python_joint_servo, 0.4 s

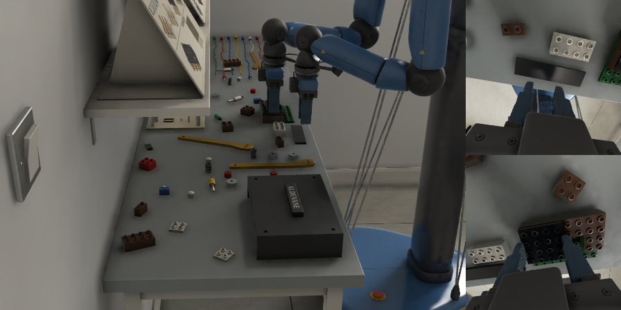R joints -25 0 104 0 -104 24, 403 -66 829, 0 0 -100, 1 -100 0, 56. L joints -31 -10 117 0 -107 31, 325 69 840, 0 0 -100, 0 -100 0, 31. Torso joints 707. Base. Camera 576 1743 1505, -3 -91 -42, -100 3 -1
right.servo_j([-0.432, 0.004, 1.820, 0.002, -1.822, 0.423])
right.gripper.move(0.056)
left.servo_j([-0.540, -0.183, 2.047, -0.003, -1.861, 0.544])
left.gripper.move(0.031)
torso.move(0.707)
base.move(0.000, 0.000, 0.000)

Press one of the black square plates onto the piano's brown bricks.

right.servo_j([-0.430, 0.007, 1.744, 0.002, -1.752, 0.421])
right.gripper.move(0.045)
left.servo_j([-0.533, -0.176, 2.037, 0.000, -1.863, 0.537])
